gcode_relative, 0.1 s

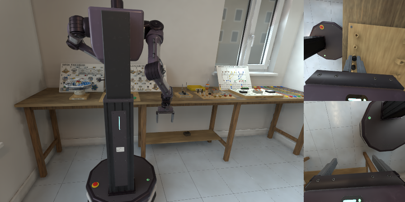R 118 -337 641, 0 0 -100, 0 100 0, 110. L 324 84 788, 0 0 -100, 100 1 0, 14. Base. Camera -990 -48 1184, 94 -15 -31, -15 -99 3

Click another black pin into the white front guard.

T2 G91 G1 X-0.4 Y0.5 Z4.7 A0.0 B0.0 C0.0 S0.4
